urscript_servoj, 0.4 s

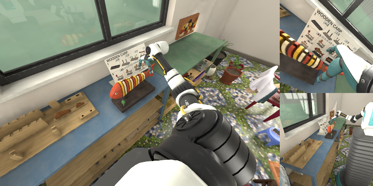R joints 30 48 74 52 -72 -12, 525 -555 225, 0 3 -100, 100 0 0, 96, tips 15 -12 123, 23 105 124, 6 104 126, -10 40 66, -22 39 60. Torso joints 440. Base. Head -43 49. Camera 49 -59 740, 48 -44 -76, -68 -73 0
servoj([0.5212, 0.8378, 1.2963, 0.8996, -1.2648, -0.2020])
rq_move(0)
set_thumb([0.015, -0.012, 0.123])
set_index([0.023, 0.105, 0.124])
set_middle([0.006, 0.104, 0.126])
set_ring([-0.010, 0.040, 0.066])
set_little([-0.022, 0.039, 0.060])
set_torso([0.440])
set_base([0.000, 0.000, 0.0000])
set_head([-0.7504, 0.8552])

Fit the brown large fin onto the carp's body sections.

servoj([0.5455, 0.8534, 1.3161, 0.9054, -1.3039, -0.1866])
rq_move(61)
set_thumb([0.015, 0.005, 0.124])
set_index([0.024, 0.091, 0.125])
set_middle([0.006, 0.092, 0.125])
set_little([-0.021, 0.039, 0.060])
set_base([0.000, 0.000, -0.0005])
